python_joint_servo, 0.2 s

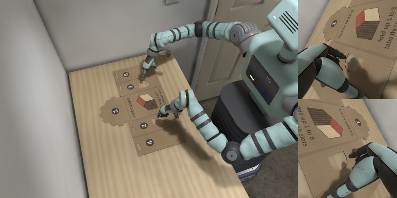R joints 18 60 -4 102 91 -87 19, 468 -389 63, -12 -5 -99, 90 41 -13, 61, tips 13 -11 103, 13 89 104, 5 36 63. L joints 60 10 -53 89 62 -105 80, 469 -90 55, -13 6 -99, -90 42 14, 61, tips 13 11 103, 13 -89 104, 5 -36 63. Torso joints 253. Base. Camera 734 446 1080, -17 -54 -83, -95 31 -1
right.servo_j([0.307, 1.047, -0.074, 1.788, 1.588, -1.521, 0.338])
right.gripper.move(0.061)
right.move_thumb(0.013, -0.011, 0.103)
right.move_index(0.013, 0.089, 0.104)
right.move_middle(0.005, 0.036, 0.063)
left.servo_j([1.052, 0.170, -0.922, 1.553, 1.081, -1.825, 1.391])
left.gripper.move(0.061)
left.move_thumb(0.013, 0.011, 0.103)
left.move_index(0.013, -0.089, 0.104)
left.move_middle(0.005, -0.036, 0.063)
torso.move(0.253)
base.move(0.000, 0.000, 0.000)

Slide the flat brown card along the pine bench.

right.servo_j([0.300, 1.033, -0.081, 1.779, 1.566, -1.506, 0.323])
right.move_thumb(0.013, -0.010, 0.103)
left.servo_j([1.049, 0.171, -0.924, 1.556, 1.078, -1.825, 1.392])
left.gripper.move(0.060)
left.move_thumb(0.013, 0.010, 0.103)
